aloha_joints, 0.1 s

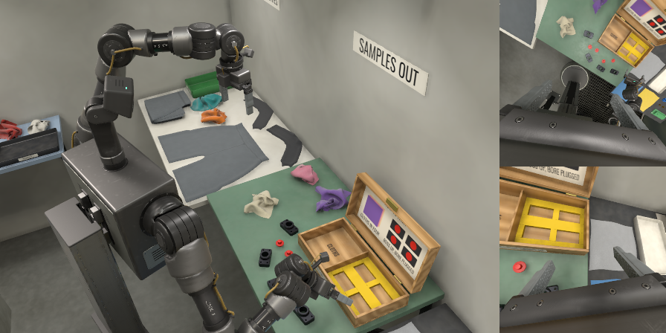R joints -8 25 19 124 -59 -78 53, 436 -470 163, 56 -36 -75, -10 -92 37, 110. L joints 160 -14 -137 75 -26 81 -161, 455 -39 680, 0 0 -100, 0 -100 0, 110. Torso joints 926. Base. Camera -250 -1035 1376, 47 64 -61, 76 -64 -9
[2.792, -0.238, -2.396, 1.301, -0.456, 1.411, -2.818, 1.00, -0.133, 0.444, 0.335, 2.160, -1.035, -1.366, 0.933, 1.00, 0.926, 0.000, 0.000, 0.000]

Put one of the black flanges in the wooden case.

[2.791, -0.235, -2.397, 1.304, -0.455, 1.408, -2.820, 1.00, -0.033, 0.164, 0.589, 2.151, -1.210, -1.434, 0.711, 0.93, 0.926, 0.000, 0.000, 0.000]
